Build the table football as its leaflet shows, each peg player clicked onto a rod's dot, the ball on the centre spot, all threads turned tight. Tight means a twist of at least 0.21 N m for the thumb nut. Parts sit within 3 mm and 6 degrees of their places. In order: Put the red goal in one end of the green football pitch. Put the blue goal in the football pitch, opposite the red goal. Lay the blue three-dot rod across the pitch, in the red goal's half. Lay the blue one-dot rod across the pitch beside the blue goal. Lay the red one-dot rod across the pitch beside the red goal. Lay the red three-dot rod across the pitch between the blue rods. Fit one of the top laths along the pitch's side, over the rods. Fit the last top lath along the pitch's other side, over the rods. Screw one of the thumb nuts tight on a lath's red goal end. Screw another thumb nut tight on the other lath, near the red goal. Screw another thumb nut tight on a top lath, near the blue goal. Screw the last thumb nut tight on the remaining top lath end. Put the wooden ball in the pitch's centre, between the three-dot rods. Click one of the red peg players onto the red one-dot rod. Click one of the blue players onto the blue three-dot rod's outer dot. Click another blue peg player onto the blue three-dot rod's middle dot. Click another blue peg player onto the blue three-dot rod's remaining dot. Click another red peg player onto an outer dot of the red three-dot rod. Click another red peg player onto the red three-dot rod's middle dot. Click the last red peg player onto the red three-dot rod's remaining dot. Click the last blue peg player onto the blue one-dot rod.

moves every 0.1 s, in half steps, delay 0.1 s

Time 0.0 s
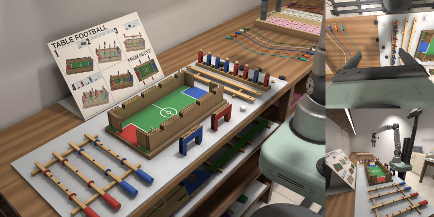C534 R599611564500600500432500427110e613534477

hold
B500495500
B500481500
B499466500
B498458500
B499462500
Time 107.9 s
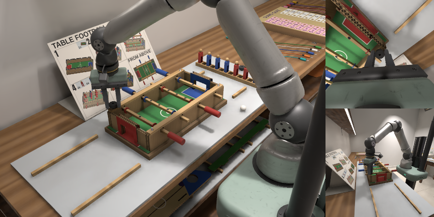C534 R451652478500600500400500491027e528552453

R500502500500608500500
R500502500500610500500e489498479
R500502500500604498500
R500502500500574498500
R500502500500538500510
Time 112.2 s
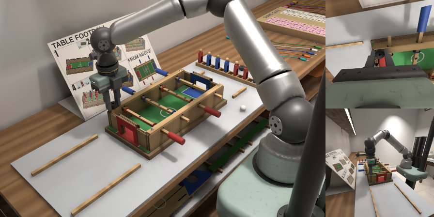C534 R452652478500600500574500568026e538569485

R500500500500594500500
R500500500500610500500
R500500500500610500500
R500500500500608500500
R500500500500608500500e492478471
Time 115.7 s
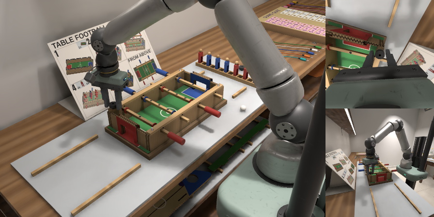C534 R451653478500600500404500529035e527552451

R500498500500416500500
R500500500500448500493e507504519
R500500500500474500500
hold
R500500500500500500493
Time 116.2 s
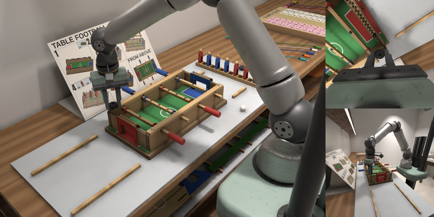C534 R451653478500600500404500472028e529553456

hold
hold
hold
R500500500500500500493
R500500500500500500504
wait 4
R500500500500546500500
R500500500500594500500
R500500500500610500500
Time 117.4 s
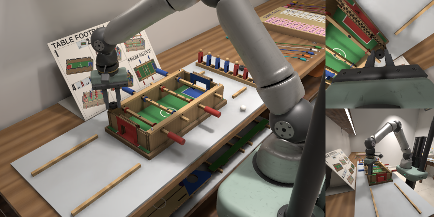C534 R451653478500600500401500485026e529552455

R500500500500612500500
R500500500500612500504
R500500500500606500500
R502500500500574500504
R502500500500540500500
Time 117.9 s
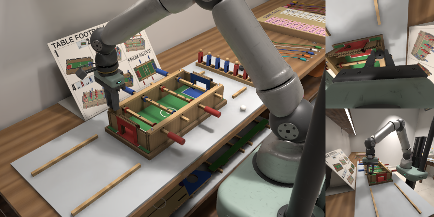C534 R451653478499600500442500581027e525551447

R502500500500518500504
hold
hold
hold
hold
R500500500500500498510
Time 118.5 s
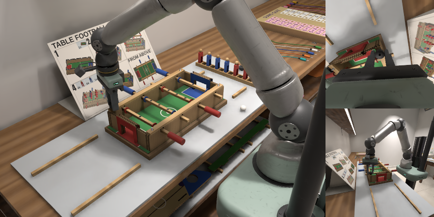C534 R451653478500600500452500588027e525551446

R500500500500500498507e503502508
hold
hold
hold
hold
R500480500
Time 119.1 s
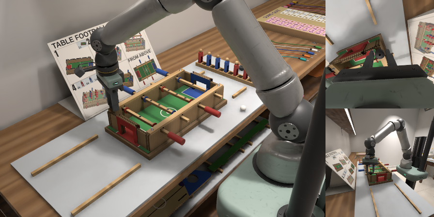C534 R451653478500600500452500588034e525551447

R502458502
R518438512500492500500
R537432529500480500500
R564448549500466500500
R586474564500454500500
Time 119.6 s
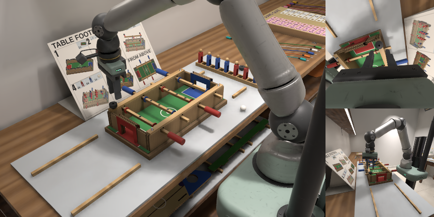C534 R455641481500600500445500584034e531547445

R595494571500448500500
R597506573500448500503
R597512573500448498500
R597510573500448498500
R595510573500448500500
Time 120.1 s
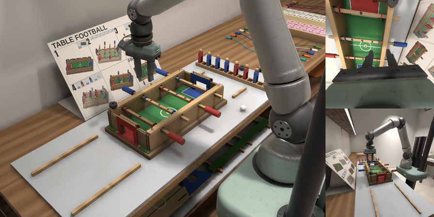C534 R481639500500600500413500550037e546542449

R595512573500446500500
R595512573500446500500
R595512573500448498500
R597512573500448498500
R595512573500448500503e540508537
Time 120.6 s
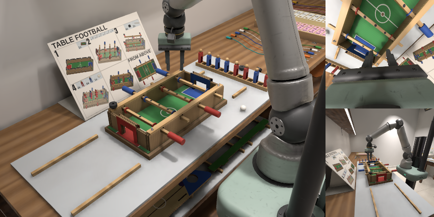C534 R507642520500600500400500502037e555542456

R595510573502448500500
R597510573502448500500
R595512571500448500500
R595510573500448500500
R595512573502446498500
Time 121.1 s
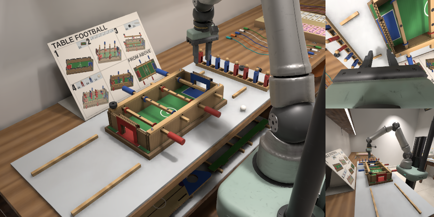C534 R533645540499600500411499454040e566545466

R595512573502446498500
R595512573500448500500
R597514573500448500500
R595520571502448500500
R591528570502450500500e554550551
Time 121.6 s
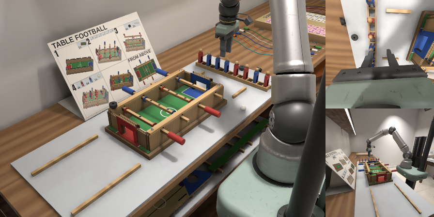C534 R560648561500600499444499417040e577554480

R580542561502458500500e550554549
R563554547500466500503
R534552527500478500500
R516542512502492500500
R505522503
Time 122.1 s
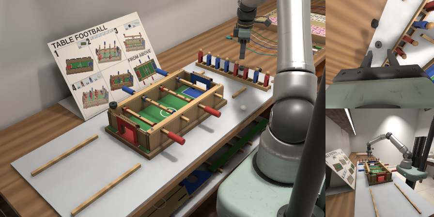C534 R579660575499600499477499403043e589567492

hold
R500500500
hold
hold
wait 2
R500516500
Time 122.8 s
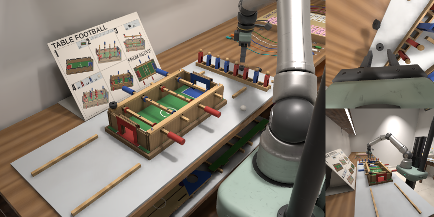C534 R579662575500600500477500403043e589568493

R502532500
R502544500
R500546500
R500540498
R500526498
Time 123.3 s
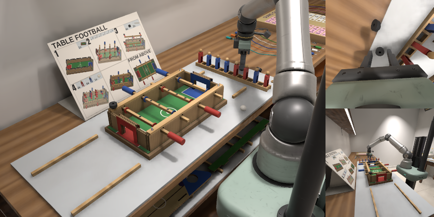C534 R580672575500600500477500403043e589572495

R500512500
hold
hold
R500500500500498500460
R500500500500498500460
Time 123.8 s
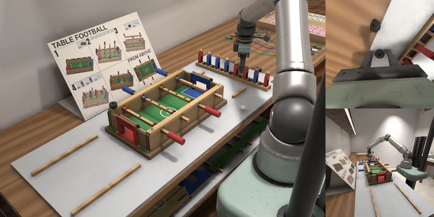C534 R580675575500600500477500403043e589573496

R500500500500500500460
hold
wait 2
R500480500
R497456496500498500500
R492428489500494500500
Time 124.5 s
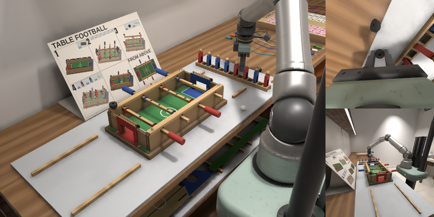C534 R580674575500600500478500402027e589572495

R485412480500488500500
R470406462500478500500
R457414442498466500500
R444436423498454498500
R435460412500448498500
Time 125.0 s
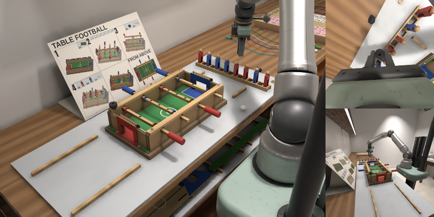C534 R573651567500600500495500400027e587558484

R430478405500444500500
R427490401498442500500
R427496401498442500500e490464445
R427498403498442500500
R429498403498442500500
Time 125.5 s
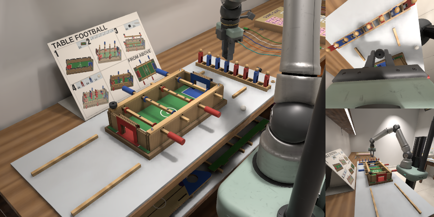C534 R554645541500600501546500411027e583545466

R425498404498442500500
R427496401500442500500
R427496401500442500500
R427496403498442500500
R428498405498442500500
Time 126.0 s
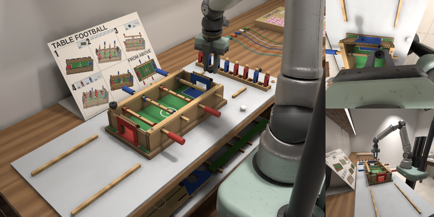C534 R534644514501600501586500450027e577537450

R427496403498444502500
R427496401498444502500
R427496403498442500500
R427498403500442500500
R427498403500442500500
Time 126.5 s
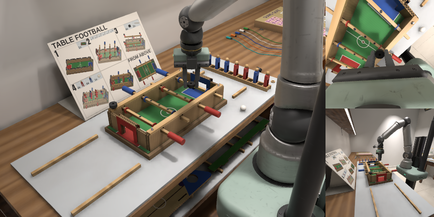C534 R515643487500600500600500503027e571534438

R427496403498442500500e489500495
R427496403498442500500e490504512
R430496405498444500500e487506524
R432498411500448500500e481508533
R440498422500454502500e477510538
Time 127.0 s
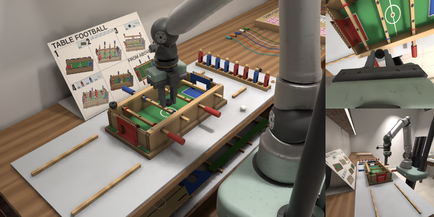C534 R495642461501600500584499555027e567534437

R455498440498466502500e478510531
R470498460498476500500
R483500480
R495500495500496500500
hold
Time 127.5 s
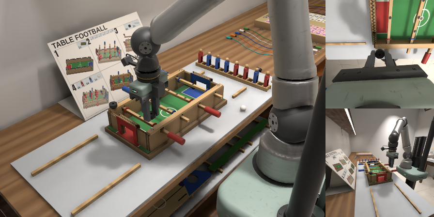C534 R484641446500600500564500577027e562536444

hold
hold
R500500500
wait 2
R500516500
R500534500
R500538500
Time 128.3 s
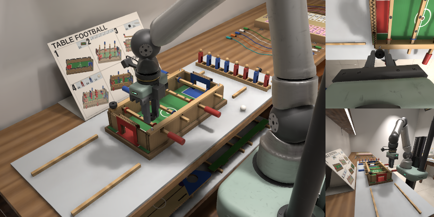C534 R484644446500600500564500577027e561537446

R500532500
R500526500
R500520500
R500512500
hold
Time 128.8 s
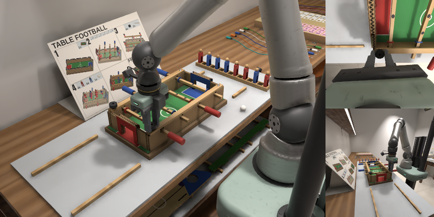C534 R484651446500600500564500577026e557539451

hold
R500502500500548500500
R500502500500596500500
R500502500500614500500
R500502500500614500500
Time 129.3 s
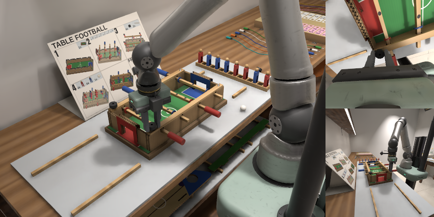C534 R484651446500600500587500550026e556538447

R500502500500614500500
R502502500500614500500
R502502500500616500500
R502502500500616500500
R502502500500614500500
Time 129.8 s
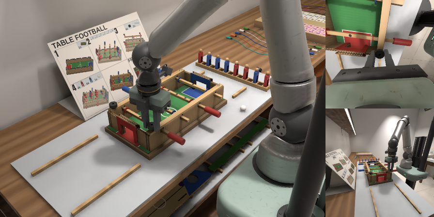C534 R484651446500600500579500438026e555536439

R502502500500614500500
R502502500500616500500
R502502500500616500500
R502502500500614500500
R502502500500614500500
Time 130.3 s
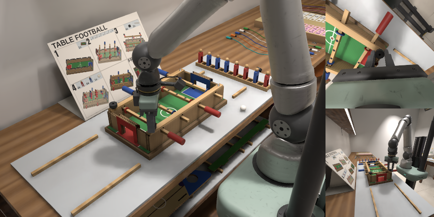C534 R484651446500600500483500401026e554536435

R502502500498616500500
R502502500498616500500
R502502498500614500500
R502502498500614500500
R502502498498614500500
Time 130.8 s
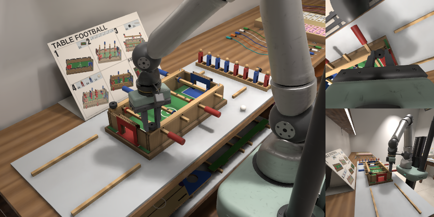C534 R484652447500600501405500469026e553536432

R502502498498616500500
R502502498500616500500
R502502498500614500500
R500502498500614500500
R500502498500608500500
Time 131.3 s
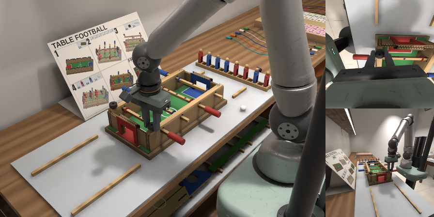C534 R484652447500600500428500569026e552535430

R500502498500576500500
R500502498500542500510
R500502500500518500508
R500502500
hold
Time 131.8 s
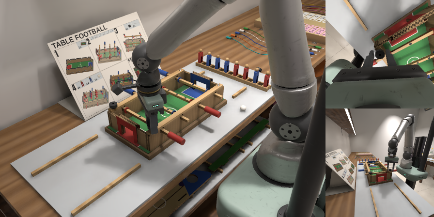C534 R484652446500600500470500595034e551535428

R500500500500492500500
R500500500500452500500
R500500500500408500500
R500500500500390500500e506500513
R500500500500386500500
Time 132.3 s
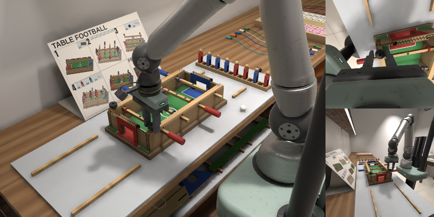C534 R484652446500600500430500571034e552535429

R500500500500386500500
R500500498500386500500
R500500500500386500500
R500500502500386500500
R500500500500386498500
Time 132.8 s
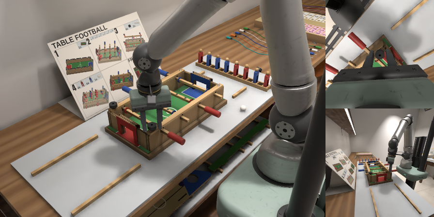C534 R484652446500600500404500472034e553536432

R500500500500386498500
R500500500500386500500
R500500500500386500500
R500500500500386500500
R500500500500386500500
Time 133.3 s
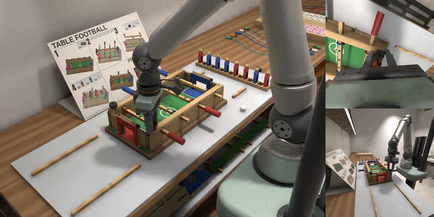C534 R484652446500600500470500405034e553536434

R500500500500386500500e505502520
R500500500500386500500
R500500500500386500500
R500500498500384500500
R500500500500386500500
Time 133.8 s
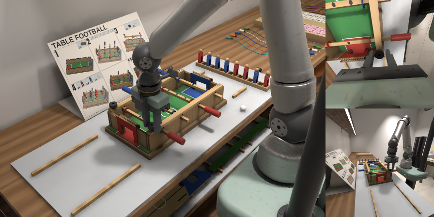C534 R484652446500600500578500437034e554536439

R500500502500386500500
R500500500500386500500
R500500500500386500500e509508531
R500500500500388500500
R500500500500394502500
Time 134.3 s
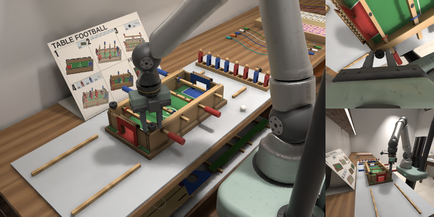C534 R484652446501600500592500539034e556538445

R500500500500424502500
R500500500500460500488
R500502500500484500500
hold
hold
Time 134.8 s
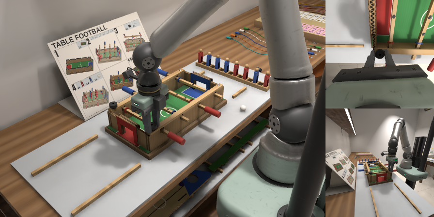C534 R484652446500600500562500578028e557539450

hold
R500500500500502500492
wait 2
R500500500500548500500
R500502500500596500500
R500502500500612500500
R500500500500614500500
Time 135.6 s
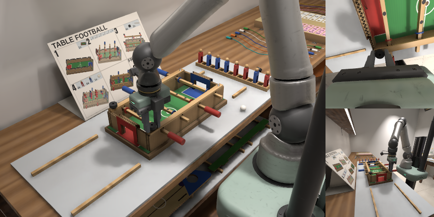C534 R484652446500600500586500551027e556538446

R500500500500616500500
R502502500500614500500
R502502500500614500500
R502500500498614500500
R502500500500614500500
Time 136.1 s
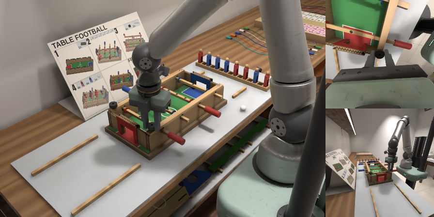C534 R484652446500600500585500448027e554537439

R502500500500614500500
R502500500500614500500
R502500500500614500500
R502500500500614500500
R502500500500614500500
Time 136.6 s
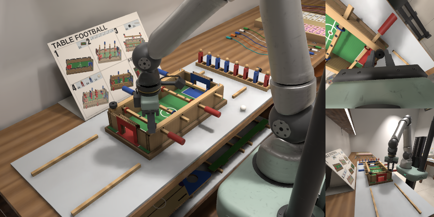C534 R484652446500600500494500400027e553536435

R502500500498614500500
R502500500498614500500
R502500498500614500500
R502500498500614500500
R502500498498614500500
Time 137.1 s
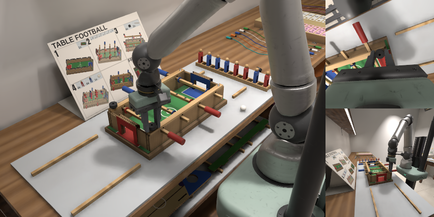C534 R484652447500600500409500459027e553536432

R502500498498616500500
R502500498500614500500
R502500498500614500500
R500500498500614500500
R500500498500608500500
